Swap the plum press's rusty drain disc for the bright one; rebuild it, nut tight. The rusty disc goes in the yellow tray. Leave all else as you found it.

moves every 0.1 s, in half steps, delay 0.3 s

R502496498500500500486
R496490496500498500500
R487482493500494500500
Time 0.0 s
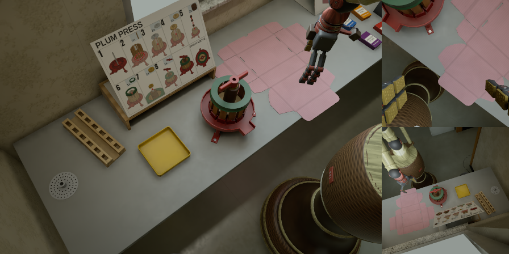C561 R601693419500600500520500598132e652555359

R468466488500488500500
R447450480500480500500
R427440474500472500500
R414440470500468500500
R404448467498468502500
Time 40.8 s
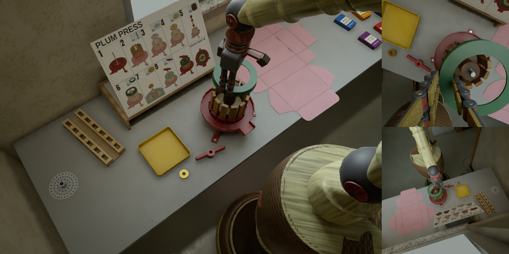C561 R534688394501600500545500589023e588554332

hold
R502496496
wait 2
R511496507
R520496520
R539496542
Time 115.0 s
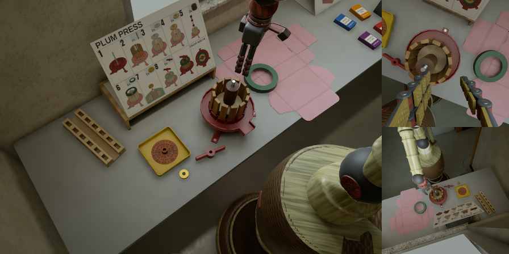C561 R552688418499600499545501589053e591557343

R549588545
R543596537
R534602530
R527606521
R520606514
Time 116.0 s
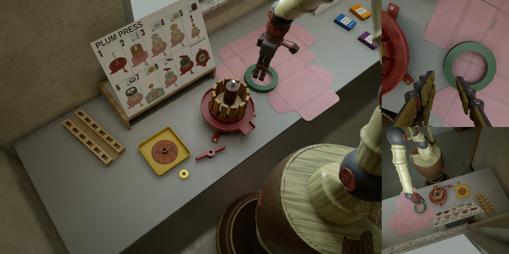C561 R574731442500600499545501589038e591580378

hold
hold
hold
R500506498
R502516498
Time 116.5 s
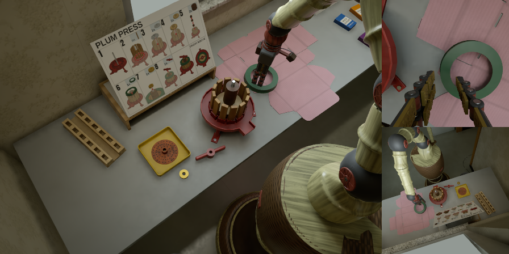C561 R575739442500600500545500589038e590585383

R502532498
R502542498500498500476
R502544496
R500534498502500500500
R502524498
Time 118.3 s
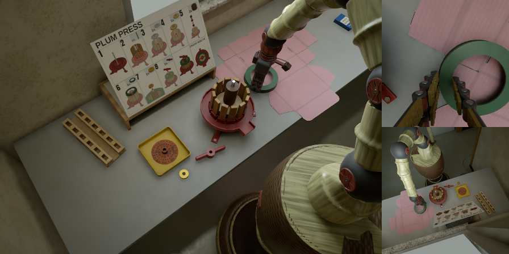C561 R575752442500600500545500589023e588594389

R502430498
R502434496
R500448498
R500466500
hold
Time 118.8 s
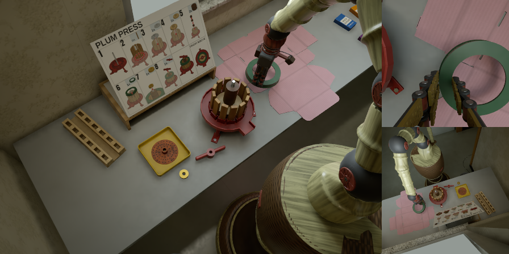C561 R575741442500600501545500589023e590587384

R502492500
hold
hold
R500484496
R497470494
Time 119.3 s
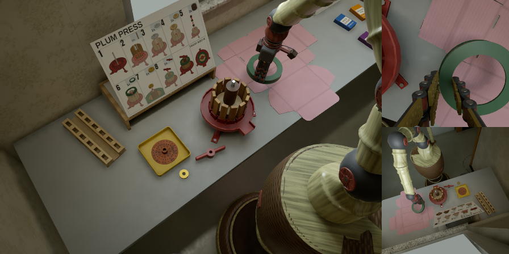C561 R575735442500600500545500589023e590583381

R495444493
R494422487
R488402483
R483396478
R478398470
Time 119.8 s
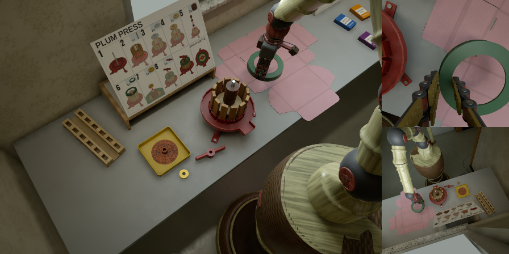C561 R574728441500600500545500589023e591579377

R472400465
R465406456
R458412450
R453426439
R444438432
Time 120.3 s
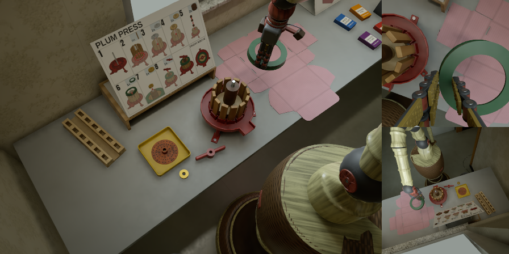C561 R567700433500600501545499589023e592563357

R437456425
R434472419
R434486417
R432492417
R432494417
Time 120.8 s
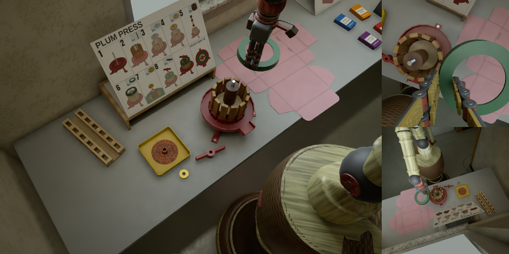C561 R552687416500600501545499589023e592556340

R437496423
R451506437
R466518454498500500500
R483538474
R495554491
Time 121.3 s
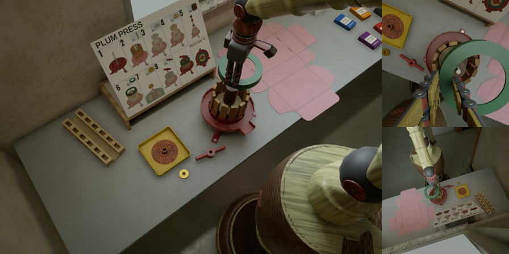C561 R537686398500600501545499589023e590555333

R502564498
R502562500
R502546498
R504530496
R504512496
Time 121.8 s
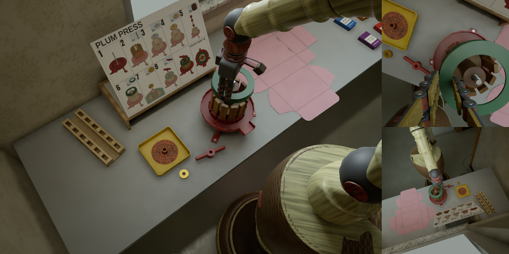C561 R533699394501600499545500589023e584558336

hold
hold
R502500498502500500500
R502506498
R502510498
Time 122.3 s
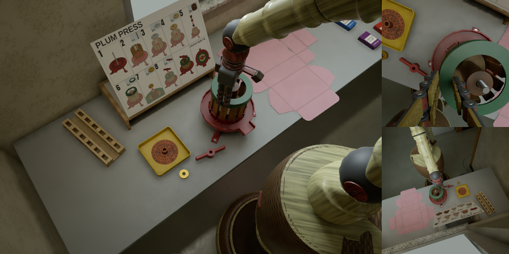C561 R534705393500600500545500589023e581560340

R502512498
R502514498
R502516498
R502514498
R502510498
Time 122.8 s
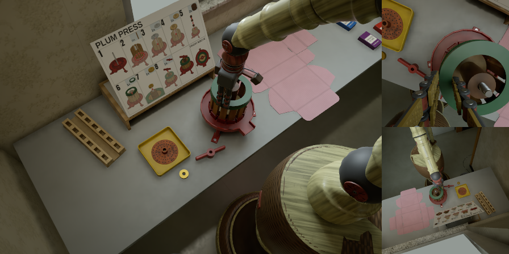C561 R534708393500600500545500589023e580561341

R502504498
hold
hold
R502498498500500500510
R502498498500500500508
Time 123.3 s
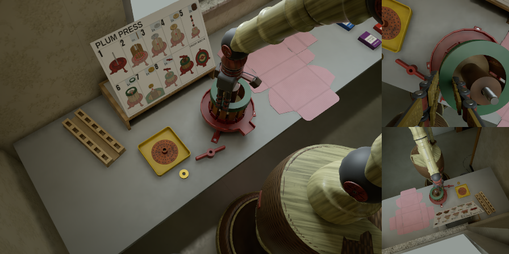C561 R534712394500600500545500589023e579563343

hold
R502496498
hold
hold
hold
hold
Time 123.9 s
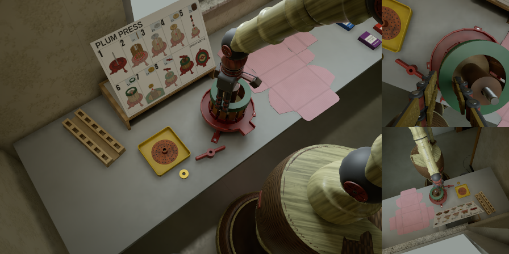C561 R534712394500600500545500589031e578563343

hold
R502498496
R500496496
R500484496
R502468498
R502440498
R502418498
R500404498
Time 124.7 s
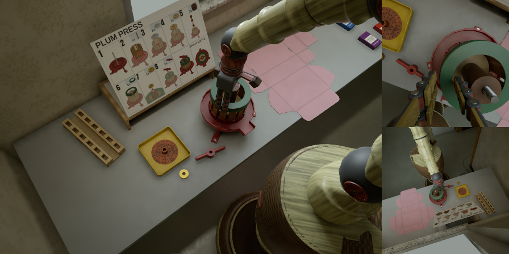C561 R533709393500600500545500589031e580562341

R497408492500500500521
R486432480
R472464463
R455498443
R443520428
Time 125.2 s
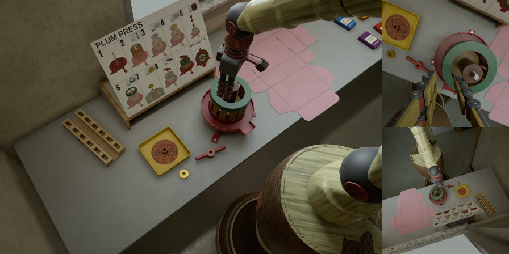C561 R532689392500600501545499589031e588555331

R445540420
R448550419
R452558419
R453560423
R455564425
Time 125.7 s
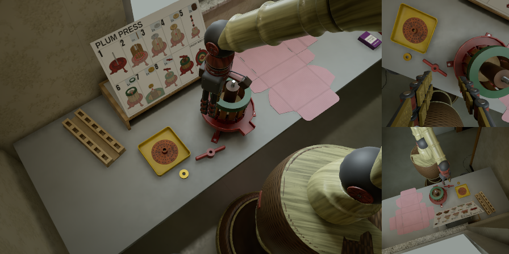C561 R520694376501600501545499589052e584556328

R458568428
R462578434
R465584444
R472592453
R478596462
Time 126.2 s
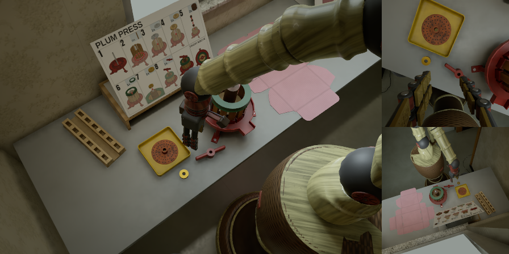C561 R506713355501600501545499589052e567563328

R484596470
R489586477
R494562485
R499538492
R500516498
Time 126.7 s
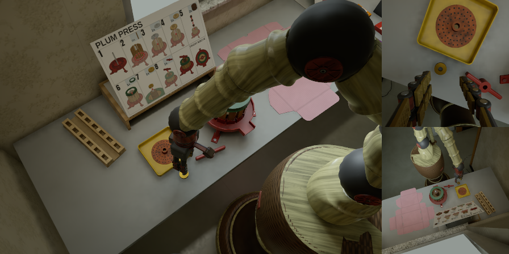C561 R500735346501600501545499589052e552574329

R502504500
hold
hold
hold
hold
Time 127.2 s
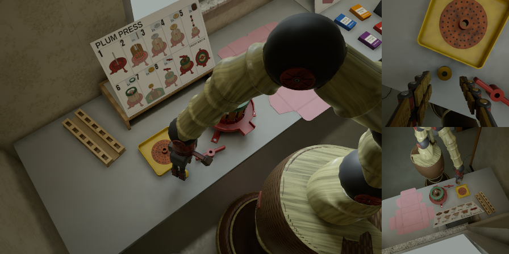C561 R499742344500600500545500589052e545580330

R502498502
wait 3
R502506502
R502516502
R504532500
R502542498500500500469
R504544498
R500534500
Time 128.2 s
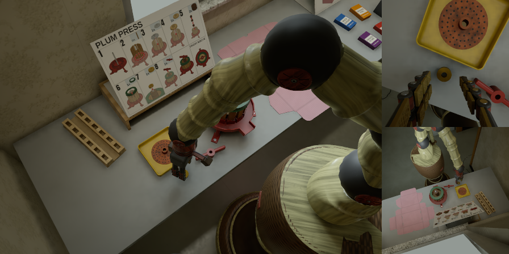C561 R499745345500600500545500589052e543583331

R504524500
R502516500
R502508500
hold
hold
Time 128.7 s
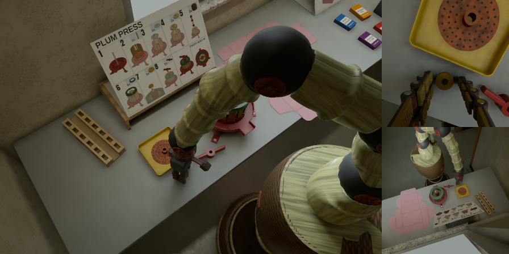C561 R500755344500600500545500589039e538590332

hold
hold
hold
hold
hold
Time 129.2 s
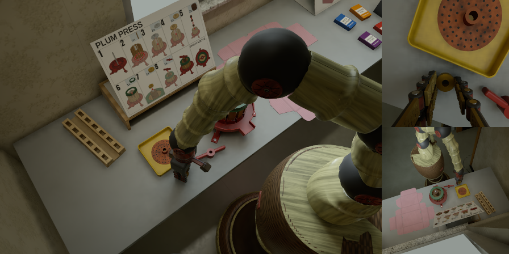C561 R499756344500600500545500589031e537590332

R502490502
R502478502
R500460502
R502446500
R502436500
R502436500
R500448500
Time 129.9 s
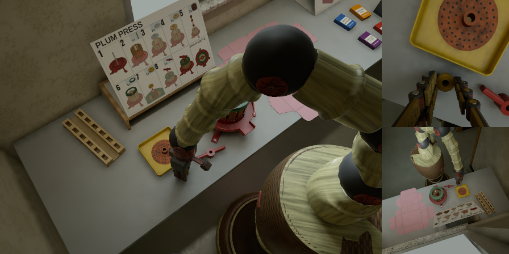C561 R499752345500600500545500589030e540587332

R500468500
R502484502
hold
hold
hold
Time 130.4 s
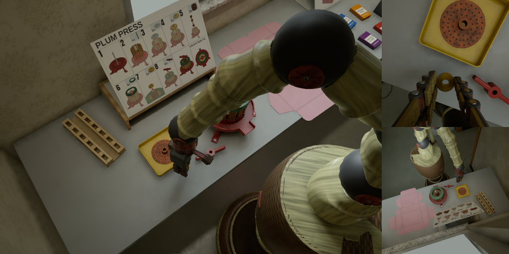C561 R500739344500600500545500589030e547578329

R504484504
R507468509
R512440517
R519420524
R524404535
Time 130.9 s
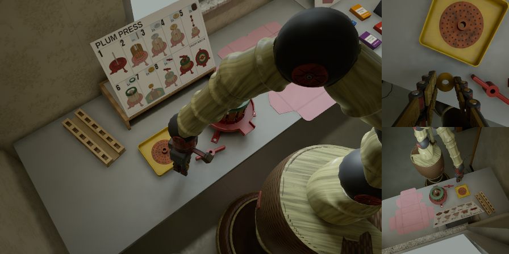C561 R500736345500600500545500589030e550576329

R529402545
R537404556
R542412564500500498500
R547424573
R551432579
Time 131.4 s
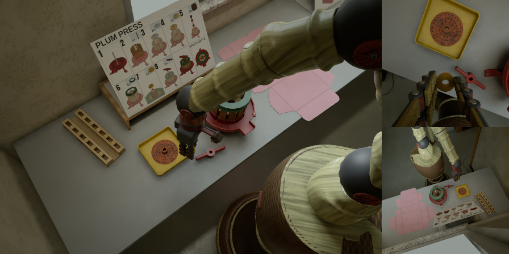C561 R506713355499600500545500589030e568563328

R554438582
R554440584
R554448588
R553458595
R552474599
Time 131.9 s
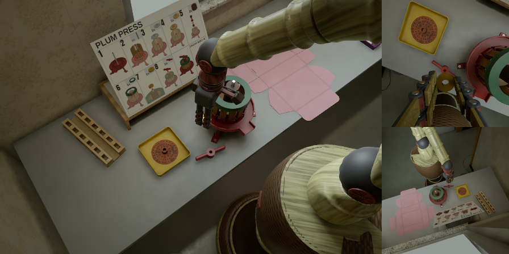C561 R519696375499600499545501589030e582557329

R548486603
R543498596
R538502584
R526508555
R513512529502500500500
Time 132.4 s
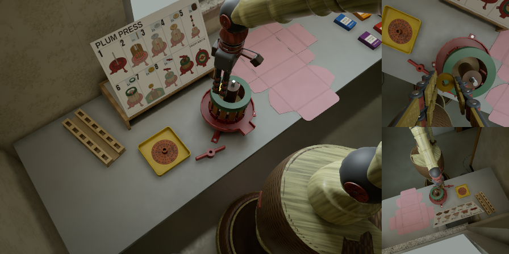C561 R531690398500600499545501589030e585557334

R505510507
hold
hold
hold
hold
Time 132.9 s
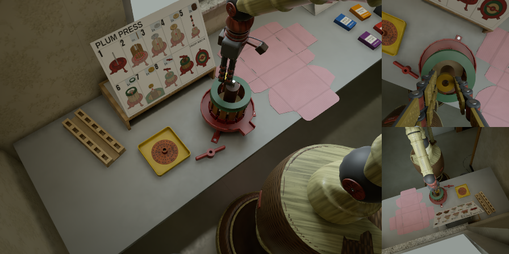C561 R535693408500600500545500589030e584559342

hold
hold
R502496496
hold
hold
hold
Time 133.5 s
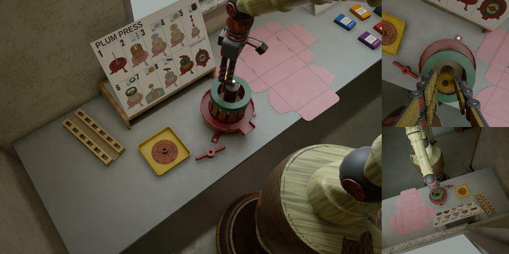C561 R535693408500600500545500589030e584559342

R514496496
R525498493
R529500493
R525502493
R515508494
R506512495
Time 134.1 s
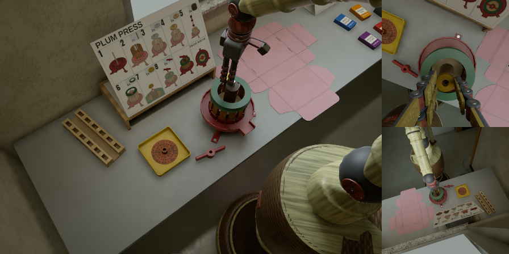C561 R537693408500600500545500589030e585559341

R500512498
R500510498
R502504498
hold
hold
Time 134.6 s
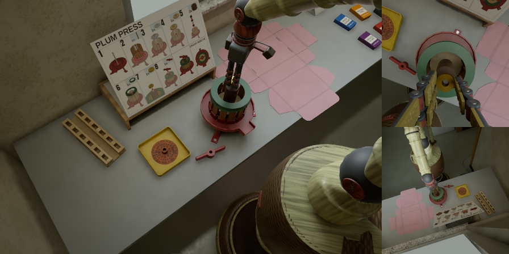C561 R540696407500600500545500589030e586559342

hold
R502498498
R502502498
R502508498
R502514498
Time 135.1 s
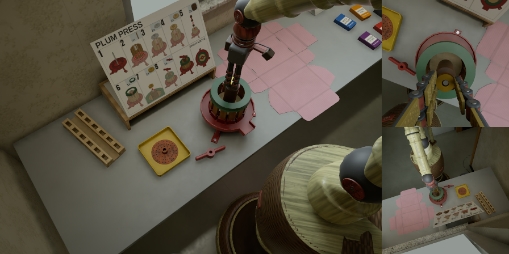C561 R540697407500600500545500589030e586559342

R502518498
R502512498
R502504498
hold
hold
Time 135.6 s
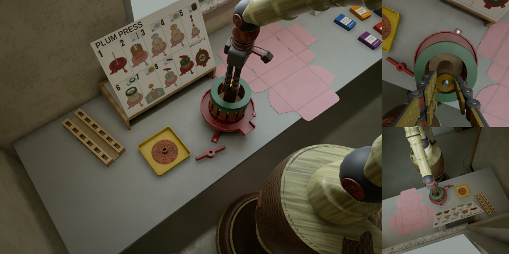C561 R540701407500600500545500589030e584560344

R502496496500500500515
hold
R502496498
hold
hold
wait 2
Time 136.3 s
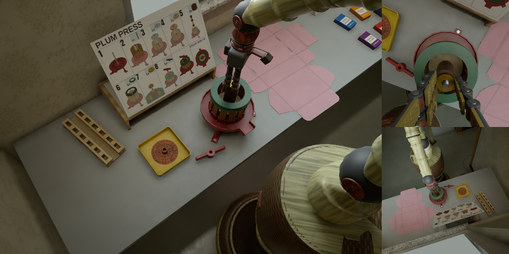C561 R540701407500600500545500589030e584561344

hold
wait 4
R502490498
R502476498
R502454496
R499432494
